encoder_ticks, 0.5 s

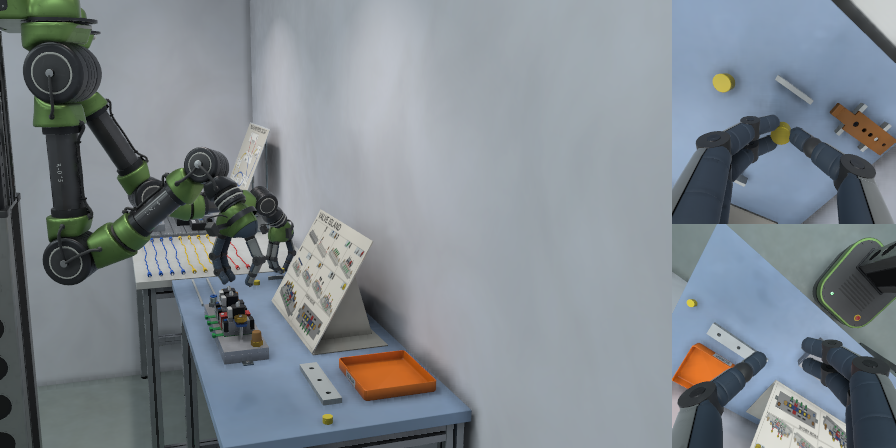R joints 18 -7 137 -17 -93 -160, 398 -359 1041, 0 0 -100, -70 71 0, 35, tips 0 -26 146, 12 26 146, -12 26 147. L joints 13 22 67 -15 -50 -157, 651 370 848, 1 0 -100, 87 50 1, 9, tips 0 13 144, 12 -13 146, -12 -14 146. Torso joints 708. Base. Camera 174 -1782 1453, 29 94 -21, 96 -29 0
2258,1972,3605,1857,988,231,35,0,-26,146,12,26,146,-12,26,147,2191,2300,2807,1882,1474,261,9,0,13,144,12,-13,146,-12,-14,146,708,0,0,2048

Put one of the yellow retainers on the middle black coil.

2258,1972,3605,1858,988,231,35,0,-26,146,12,26,147,-12,26,147,2084,2185,3151,1894,1242,233,0,0,1,139,12,-3,142,-12,-3,142,708,0,0,2048
